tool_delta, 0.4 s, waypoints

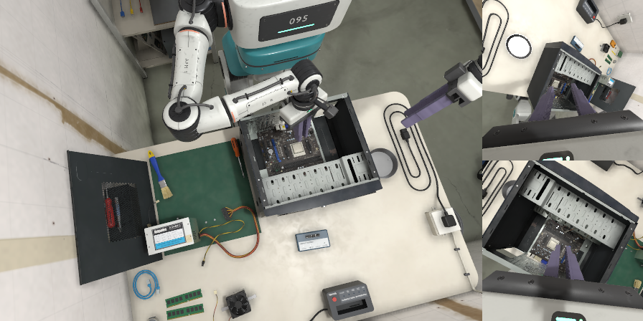R 182 847 278, 14 96 -24, -81 -3 -58, 13. L 445 710 281, -46 85 -26, -53 -50 -69, 44. Base. Camera 1802, -1 97 22, 100 1 0

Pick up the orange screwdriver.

R449612497521483468500 L500501500 B500500500
